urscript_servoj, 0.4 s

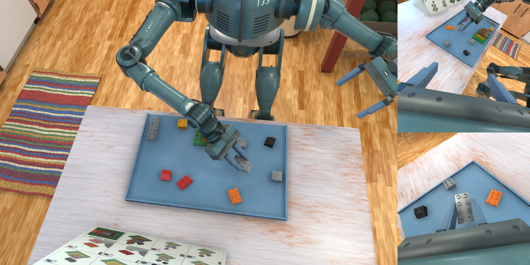R joints 82 23 -89 84 -92 39 -7, 570 57 837, 32 67 -67, 91 -42 0, 30. L joints 12 61 28 111 -70 99 -36, 380 348 977, 33 -69 -64, -90 -44 1, 110. Torso joints 263. Base. Camera 974 49 1735, -48 -14 -87, -18 98 -6
servoj([1.4259, 0.4073, -1.5573, 1.4606, -1.6081, 0.6782, -0.1265]) # right
rq_move(185) # right
servoj([0.2053, 1.0568, 0.4906, 1.9381, -1.2145, 1.7349, -0.6209]) # left
rq_move(0) # left
set_torso([0.263])
set_base([0.000, 0.000, 0.0000])

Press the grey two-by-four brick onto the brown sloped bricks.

servoj([1.3680, 0.6842, -1.4413, 1.7114, -1.3217, 0.8384, -0.5498]) # right
rq_move(255) # right
